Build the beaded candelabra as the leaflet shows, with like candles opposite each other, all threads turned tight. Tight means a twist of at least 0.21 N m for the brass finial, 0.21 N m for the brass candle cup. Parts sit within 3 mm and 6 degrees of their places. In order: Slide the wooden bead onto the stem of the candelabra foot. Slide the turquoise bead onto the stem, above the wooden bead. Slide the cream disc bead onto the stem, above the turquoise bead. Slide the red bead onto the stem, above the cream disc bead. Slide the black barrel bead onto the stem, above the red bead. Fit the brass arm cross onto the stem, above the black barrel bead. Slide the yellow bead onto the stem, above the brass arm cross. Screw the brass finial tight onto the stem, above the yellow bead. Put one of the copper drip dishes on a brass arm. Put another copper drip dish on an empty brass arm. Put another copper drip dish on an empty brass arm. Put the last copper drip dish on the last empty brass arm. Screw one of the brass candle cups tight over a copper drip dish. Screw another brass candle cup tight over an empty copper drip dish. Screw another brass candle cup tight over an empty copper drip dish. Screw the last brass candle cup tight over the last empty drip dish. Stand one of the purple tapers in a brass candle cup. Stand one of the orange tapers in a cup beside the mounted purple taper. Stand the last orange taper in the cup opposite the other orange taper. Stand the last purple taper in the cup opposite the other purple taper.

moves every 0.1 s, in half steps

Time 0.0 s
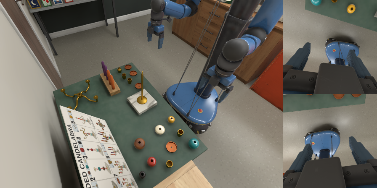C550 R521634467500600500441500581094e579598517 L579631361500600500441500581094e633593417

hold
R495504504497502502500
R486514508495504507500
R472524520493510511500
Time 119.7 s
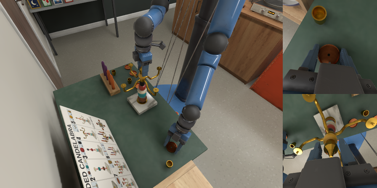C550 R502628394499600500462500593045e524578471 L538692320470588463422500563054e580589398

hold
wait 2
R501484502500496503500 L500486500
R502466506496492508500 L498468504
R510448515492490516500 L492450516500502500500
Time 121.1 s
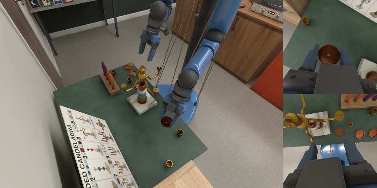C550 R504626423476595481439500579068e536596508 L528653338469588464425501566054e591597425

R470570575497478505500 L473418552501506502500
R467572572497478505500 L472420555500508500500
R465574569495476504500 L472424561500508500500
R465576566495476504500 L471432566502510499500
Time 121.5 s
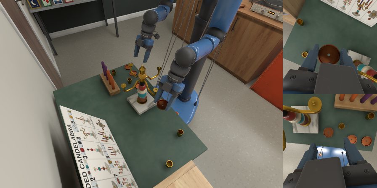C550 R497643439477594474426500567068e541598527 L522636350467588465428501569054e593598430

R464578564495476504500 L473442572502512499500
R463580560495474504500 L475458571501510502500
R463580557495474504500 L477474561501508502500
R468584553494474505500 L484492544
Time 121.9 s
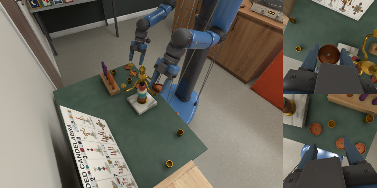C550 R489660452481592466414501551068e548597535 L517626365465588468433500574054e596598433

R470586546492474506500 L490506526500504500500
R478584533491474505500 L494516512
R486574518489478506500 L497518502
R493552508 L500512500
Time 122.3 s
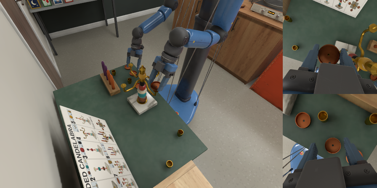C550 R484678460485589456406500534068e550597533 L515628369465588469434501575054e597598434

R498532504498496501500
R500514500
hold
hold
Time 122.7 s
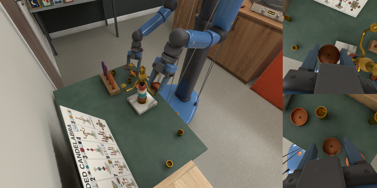C550 R484683460485588455405500532068e549597532 L516629369465588469434500575054e598598434

hold
L500502500
L500504500
L500506500
L500506500
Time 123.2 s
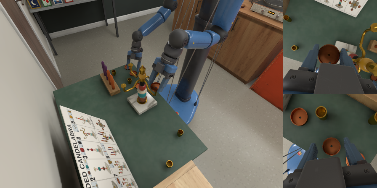C550 R484683460485588456405500532068e549597532 L516630369465588469434500575054e598598434

L501508502
L501508502
L500508500
L500508500
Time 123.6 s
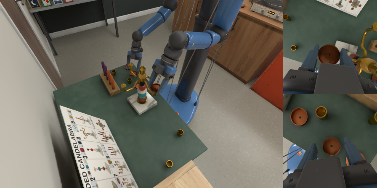C550 R484683460485588456405500532068e549597532 L516632369465588469434500575054e598598435

L500508500
L500506500
L500504500
hold
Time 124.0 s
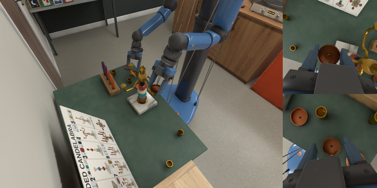C550 R484683460485588456405500532068e549597532 L516633369465588469434500575054e599598435

hold
R499510498 L500500500500500500514
R500522497500502500500
R500532497
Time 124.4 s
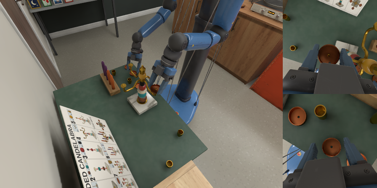C550 R484686460485588456406500533068e548597532 L516633369465588469434500575054e599598435

R499536498
R499528498
R500518500
R500508500
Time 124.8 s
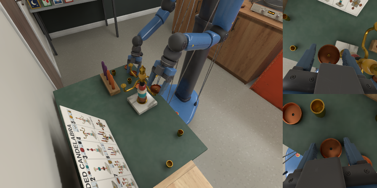C550 R484692459485588456406500533068e545598529 L516633369465588469434500575068e599598435

hold
hold
R500500500500500500479
hold
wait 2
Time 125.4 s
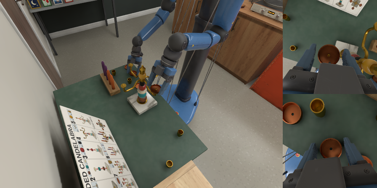C550 R484692459485588456406500533068e545598529 L516633369465588469434500575068e599598435

hold
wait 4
R500498500500500500490
hold
R501500502
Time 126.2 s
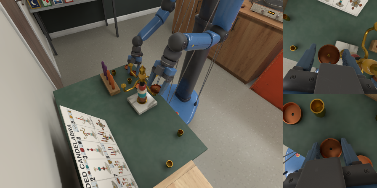C550 R484692459485588456406500533055e545598529 L516633369465588469434500575068e599598435

hold
hold
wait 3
R499482498 L512494508
R501460494 L526488520
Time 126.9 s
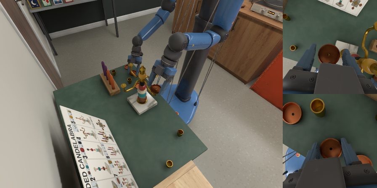C550 R484690459485588456406500533055e546597530 L516633370465588469434500575068e599598436

R503432485498500501500 L545490538502500499500
R503410475 L559502552503500498500
R501398466497500500500 L564528562505500496500
R502398460497500500500 L560552562505500493500
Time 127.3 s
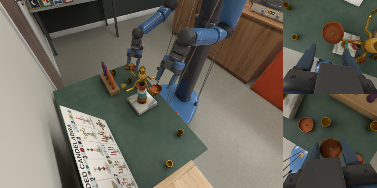C550 R484672454484588455406500533055e549597533 L528634380466589470434500575068e611596444

R500400454 L551568561507500492500
R499400450 L544576562508500491500
R497400448500502500500 L541572567510500490500
R498402446 L543564573510500490500
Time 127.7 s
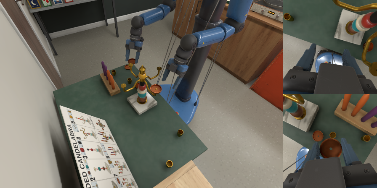C550 R484650444483587454406500534055e546597532 L539650394473593476434500575068e624592449

R497406441 L550558576510500490500
R495412435 L553556573508500491500
R492422425502498499500 L544554559508500494500
R489432415 L532552544506502495500
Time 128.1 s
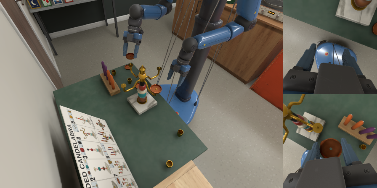C550 R483631430483588455406500534055e537598520 L549662409479596481434501575068e635588447

R487448403502498499500 L518542529
R488464397 L508526517502500499500
R490478393 L503512508
R491490392500498500500
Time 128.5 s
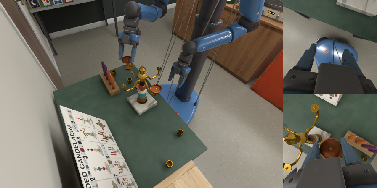C550 R480622407484588456406500533055e526593500 L552669413480596482434501575068e637587444

R491500392
R492506394
R493512401
R493514417
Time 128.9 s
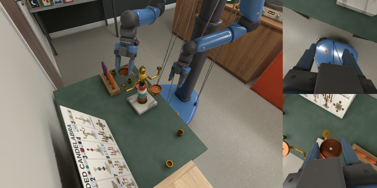C550 R478623384485588456405500532055e520584482 L552669413480596482434500575068e637587444

R495514443
R498516466
R499520486
R500520500
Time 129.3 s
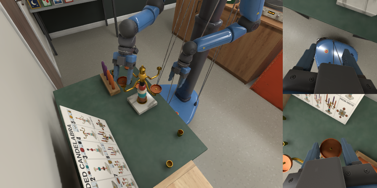C550 R477627375485588456405500532055e518579474 L552669413480596482434500575068e637587444

R500514503
hold
hold
hold
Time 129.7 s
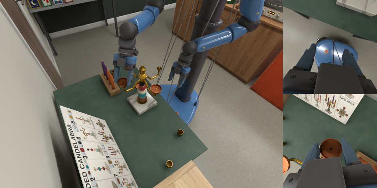C550 R477629375485588455405500532055e518579475 L552669414480596482434500575068e637587444

hold
R501502502
R501504502
R500506500
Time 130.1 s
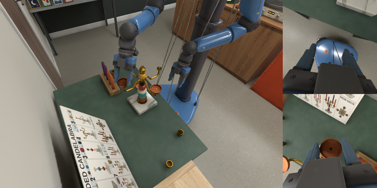C550 R477630375485588455405500532055e518579475 L552669413480596482434500575068e637587444

R500508500
R500508500
R500508500
R500508500
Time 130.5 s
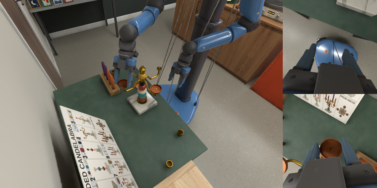C550 R477632375485588456405500532055e518579475 L552669413480596482434500575068e637587444

R500506500
R501508502
hold
R500502500
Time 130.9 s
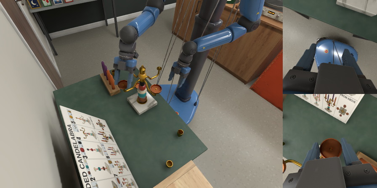C550 R477633375485588456405500532055e518579475 L552669413480596482434500575068e637587444

hold
hold
hold
R500500500500500500513
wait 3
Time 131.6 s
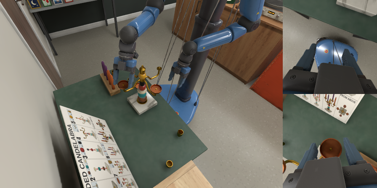C550 R477633375485588456405500532068e518579474 L552669413480596482434500575068e637587444

hold
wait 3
R502486512 L484502505500510500500
R501476527 L463506514500522500500
R487478551 L441510529500530500500
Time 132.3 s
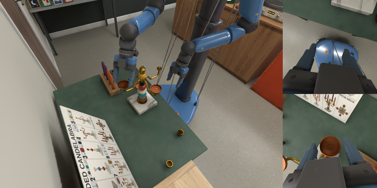C550 R477631378485588455405500532068e519581477 L548670415479596484441500580068e635589442

R470486572502498499500 L424512542502534499500
R459502586 L414512553502536499500
R452520591502498499500 L414514555500536500500
R454536593 L413516548501536502500
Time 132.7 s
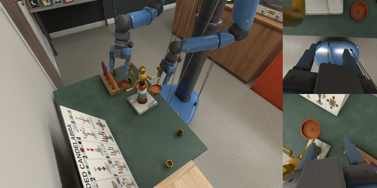C550 R469631396486589456405500531068e519588490 L531673426476597490464501593068e622594433

R460542591503500500500 L411516540501536502500
R470546590504502499500 L407516525500536500500
R478550591 L405516512502536499500
R485554594502502499500 L403516500502536499500
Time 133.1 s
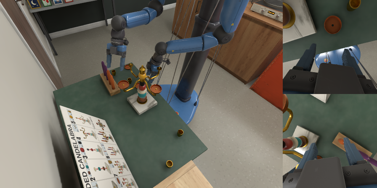C550 R463641416486589458405500531068e521593502 L510677432474597498491500600068e602598433

R492556593503504500500 L409516491500534500500
R498556591 L429514487500528500500
R505554590 L454514490501524502500
R511556591500502500500 L478518495
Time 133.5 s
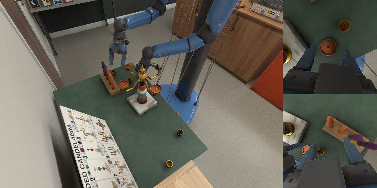C550 R462653436485590459406500533068e529596515 L494681430475597504514500599068e584597432

R515556590 L496520498498504501500
R520554589 L503512500
R522554589498500501500
R524556588
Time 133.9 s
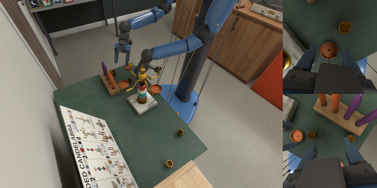C550 R466666456485590458406500534068e540598525 L494683430474597504516500599068e583597432

R527556586498500501500
R525550577498500501500
R522544567498498501500 L500500500
R517534548498498501500
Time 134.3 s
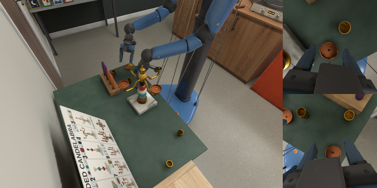C550 R472677473485589456405500533068e549597529 L494683430474597504516500599068e583597432

R511526530498500501500
R505522516
R502520506
R500512500
